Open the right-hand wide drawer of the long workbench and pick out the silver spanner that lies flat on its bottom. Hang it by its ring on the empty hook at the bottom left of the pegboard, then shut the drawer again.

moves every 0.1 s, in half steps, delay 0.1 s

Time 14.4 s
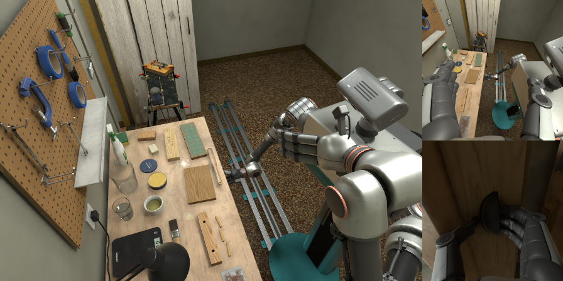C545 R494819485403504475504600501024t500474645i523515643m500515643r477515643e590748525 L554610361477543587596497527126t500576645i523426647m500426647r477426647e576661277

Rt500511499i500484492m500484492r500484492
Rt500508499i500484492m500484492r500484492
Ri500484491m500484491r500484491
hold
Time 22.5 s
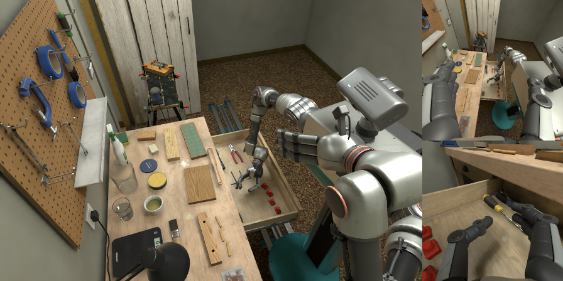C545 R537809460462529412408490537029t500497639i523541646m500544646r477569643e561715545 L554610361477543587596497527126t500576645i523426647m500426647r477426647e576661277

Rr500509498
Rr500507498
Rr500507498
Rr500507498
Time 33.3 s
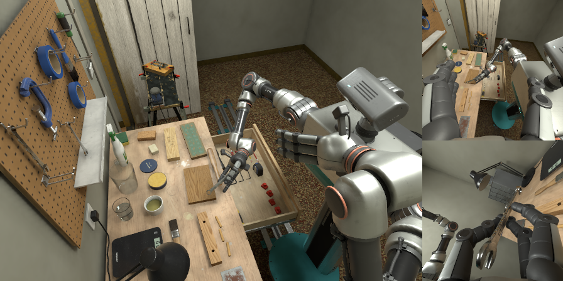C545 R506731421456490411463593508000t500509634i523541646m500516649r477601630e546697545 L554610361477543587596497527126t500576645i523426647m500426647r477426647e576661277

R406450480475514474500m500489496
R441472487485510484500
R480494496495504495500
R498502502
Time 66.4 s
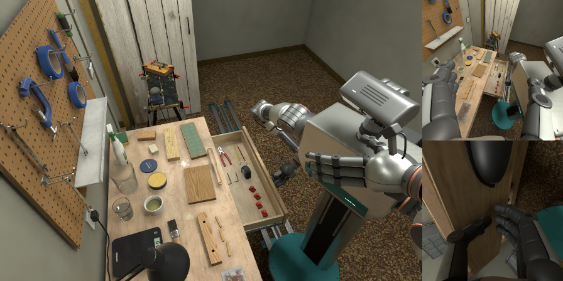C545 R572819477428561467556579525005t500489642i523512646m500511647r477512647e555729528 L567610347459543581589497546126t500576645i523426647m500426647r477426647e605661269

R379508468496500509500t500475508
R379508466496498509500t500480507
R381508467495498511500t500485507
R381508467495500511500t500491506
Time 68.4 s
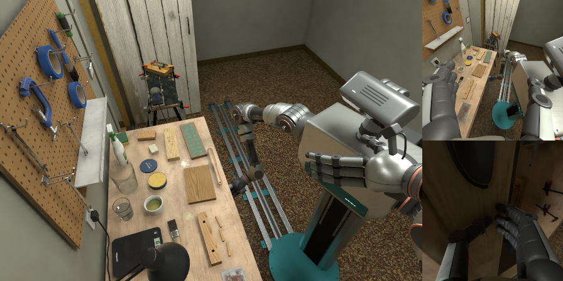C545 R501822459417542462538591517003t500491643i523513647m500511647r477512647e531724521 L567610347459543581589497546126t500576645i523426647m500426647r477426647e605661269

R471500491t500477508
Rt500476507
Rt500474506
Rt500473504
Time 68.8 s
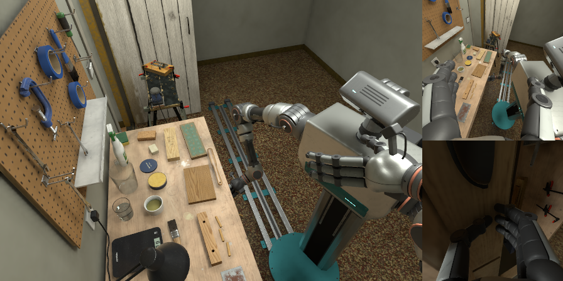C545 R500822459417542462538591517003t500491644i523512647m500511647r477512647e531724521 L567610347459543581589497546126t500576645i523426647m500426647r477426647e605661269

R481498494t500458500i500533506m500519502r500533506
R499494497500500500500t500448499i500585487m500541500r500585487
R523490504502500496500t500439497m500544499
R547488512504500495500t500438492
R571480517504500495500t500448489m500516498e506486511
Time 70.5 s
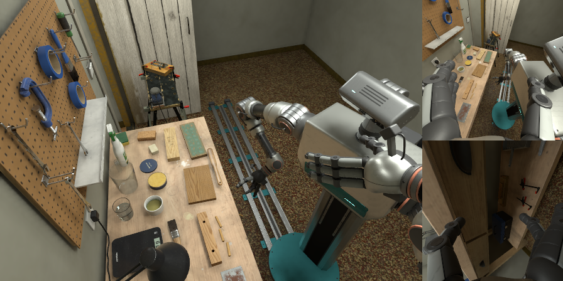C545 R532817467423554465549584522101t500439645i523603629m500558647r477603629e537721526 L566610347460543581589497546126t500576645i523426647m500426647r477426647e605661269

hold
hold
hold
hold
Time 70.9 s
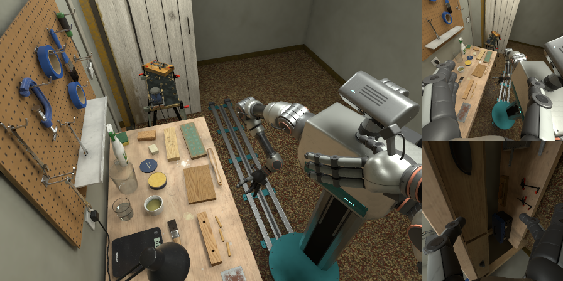C545 R532817467423554465549584522100t500440645i523603629m500558647r477603629e537721526 L566610347460543581589497546126t500576645i523426647m500426647r477426647e605661269

hold
hold
hold
hold
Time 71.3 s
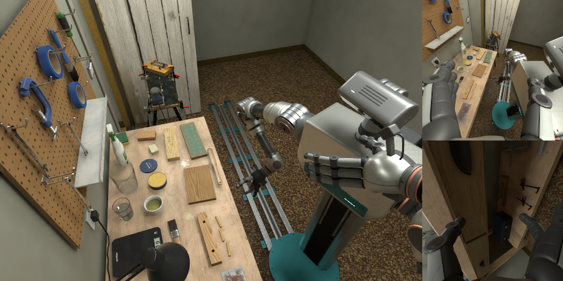C545 R532817467423554465549584522100t500440645i523603629m500558647r477603629e537721526 L566610347460543581589497546126t500576645i523426647m500426647r477426647e605661269

hold
hold
hold
hold
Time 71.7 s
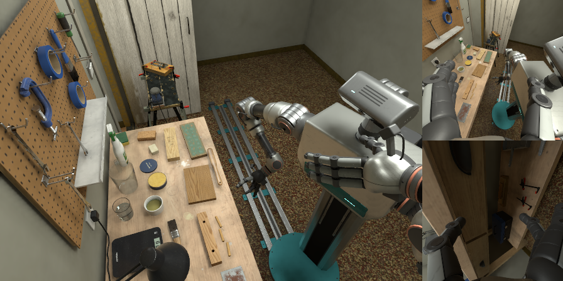C545 R532817467423554465549584522100t500440645i523603629m500558647r477603629e537721526 L566610347460543581589497546126t500576645i523426647m500426647r477426647e605661269

done
